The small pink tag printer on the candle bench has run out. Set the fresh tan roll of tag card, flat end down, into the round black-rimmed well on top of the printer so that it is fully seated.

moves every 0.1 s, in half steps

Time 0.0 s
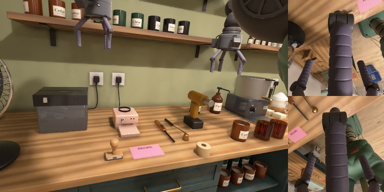C514 R583512411500600500595500532102e642438347 L463498383500600500595500532102e509447309

R504498498 L504496498500500500480
L519504499
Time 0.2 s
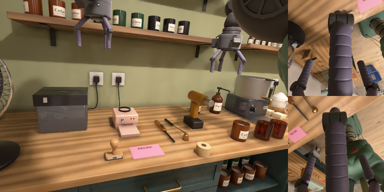C514 R583512411500600500595500532102e642438347 L463498383500600500595500532102e509447309

L542516498503498501500
L575532497504494500500
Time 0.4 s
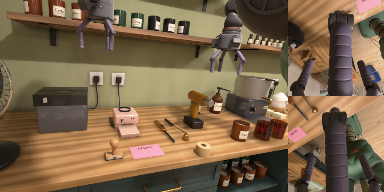C514 R583512411500600500595500532102e642438347 L466500383500600500595500532100e510446308

L602542495507492501500
L619552494508488499500
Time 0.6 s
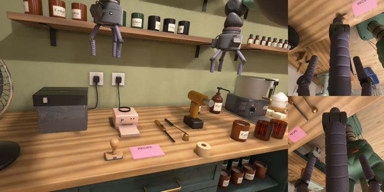C514 R583512411500600500595500532102e642438347 L472502383500600502594500534083e512443304

L624556496509488501500
L626560495510486498500
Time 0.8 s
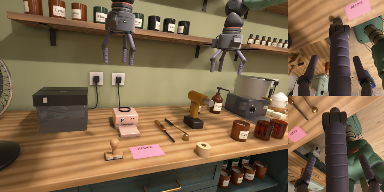C514 R583512411500600500595500532102e642438347 L484508383499600505592499538082e515440299

L624562496511486500500
L625562494511486500500
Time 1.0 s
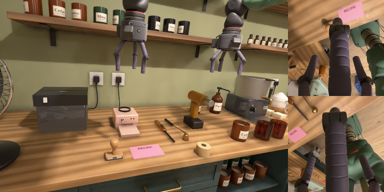C514 R583512411500600500595500532102e642438347 L494514383499600508591498542082e518437296

R501496497 L622562492511486500500
L622564492513484499500
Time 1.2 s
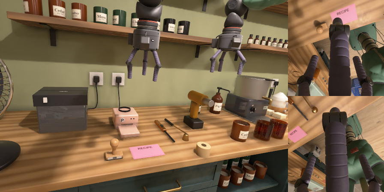C514 R583512411500600500595500532102e642438347 L504519382498599510589497545082e521436293

L621566493513484499500
L621568493513484499500
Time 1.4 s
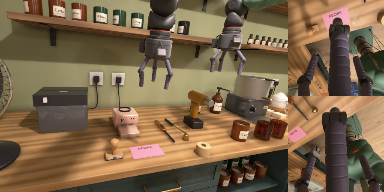C514 R583512411500600500595500532102e642438347 L514525382498599514587495549082e523435291

L619568494513484499500
L619568494513484499500
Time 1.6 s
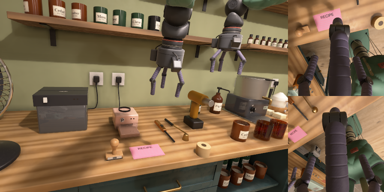C514 R583512411500600500595500532102e642438347 L521529382497599516585494552082e525435291

L617570495512484497500
L617572495512486497500
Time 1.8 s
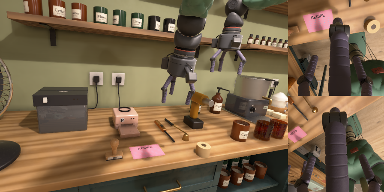C514 R583512411500600500595500532102e642438347 L530535382496598520583492556082e527435292

L615574496510486498500
L613578496511486500500
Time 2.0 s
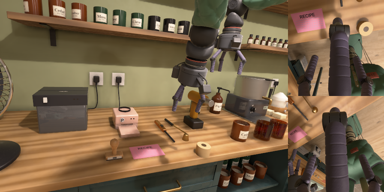C514 R583512411500600500595500532102e642438347 L542543381495597523580490560082e529436294

L611580497511486500500
L608584499511488500500
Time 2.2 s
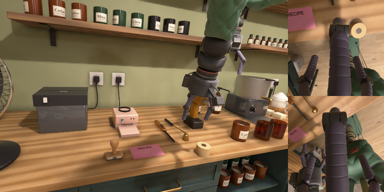C514 R583512411500600500595500532102e642438347 L551550381494597525577488562082e532437298

L604588500510490498500
L595592504506492498500
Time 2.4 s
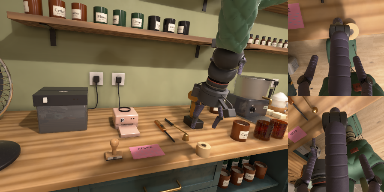C514 R583512411500600500595500532102e642438347 L559557382493596528575487564082e536440303

L582594505504494498500
L560584510
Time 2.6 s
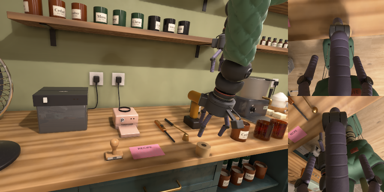C514 R584512411500600500595500532102e642438347 L566565382493596528574486566082e540443309

L539572510
L519548509
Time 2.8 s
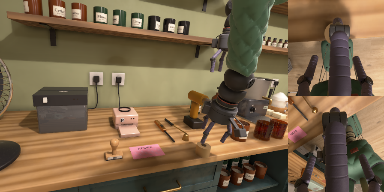C514 R584512411500600500595500532102e642438347 L569571383493596528574486566082e543447314

L506526504
hold
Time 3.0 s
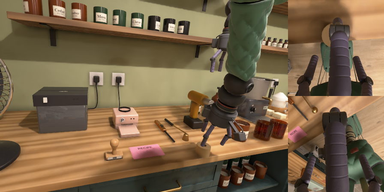C514 R584512411500600500595500532102e642438347 L569573384493596528574486566082e544449316

hold
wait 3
L501494497
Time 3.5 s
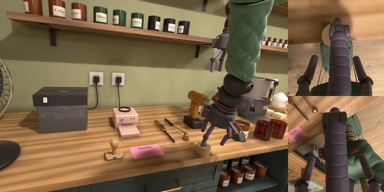C514 R584512411500600500595500532102e642438347 L569573384493596528574486566082e544450316

hold
hold
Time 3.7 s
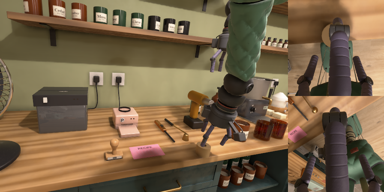C514 R584512411500600500595500532102e642438347 L569573384493596528574486566082e544449316

hold
L497500499
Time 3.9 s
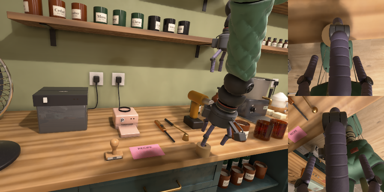C514 R584512411500600500595500532102e642438347 L569573384493596528574486566082e544449316

L493518505
L490538513
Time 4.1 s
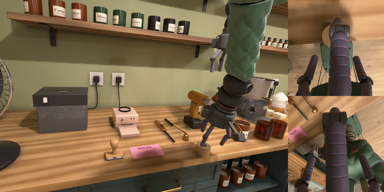C514 R584512411500600500595500532102e642438347 L569574384493596528574486566082e544450317

L490552517
L490554517e499538544
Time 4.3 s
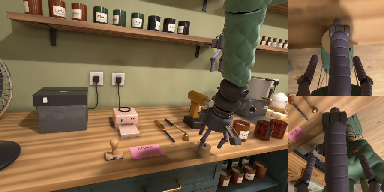C514 R583512411500600500595500532102e642438347 L568579386493596528574486566082e544453319

L492546512
L495534509
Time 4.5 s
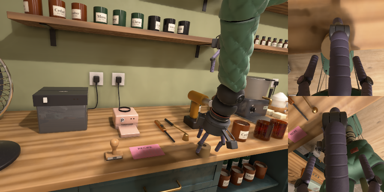C514 R583512411500600500595500532102e642438347 L567583387493596528574486566082e544455323

L497520503
hold
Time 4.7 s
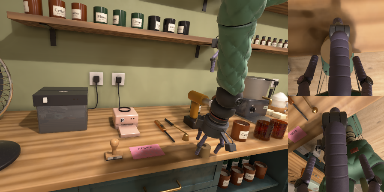C514 R584512411500600500595500532102e642438347 L567585388493596528574486566082e544457324

hold
L501498497500500500468
hold
